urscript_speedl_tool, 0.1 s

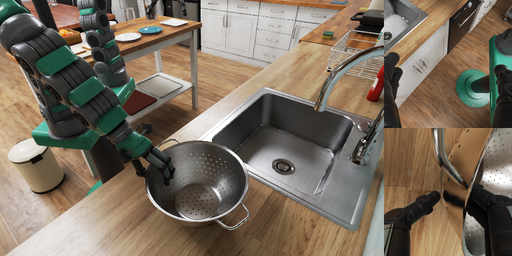R -92 469 393, 55 81 -20, 76 -59 -28, 20, tips 0 -19 146, 12 18 146, -12 17 146. L -111 204 1062, -5 70 -71, -100 0 7, 126, tips 0 75 145, 12 -74 147, -12 -74 147. Camera 1451, -2 61 79, 100 3 0

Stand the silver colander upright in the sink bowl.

speedl(in_tool([0.000, 0.000, 0.000, 0.00, 0.00, 0.00]), a=5) # right
rq_move(215) # right
set_thumb([0.000, 0.000, 0.000]) # right
set_index([0.000, 0.000, 0.000]) # right
set_middle([0.000, 0.000, 0.000]) # right
speedl(in_tool([0.000, 0.000, 0.000, 0.00, 0.00, 0.00]), a=5) # left
rq_move(0) # left
set_thumb([0.000, 0.000, 0.000]) # left
set_index([0.000, 0.000, 0.000]) # left
set_middle([0.000, 0.000, 0.000]) # left
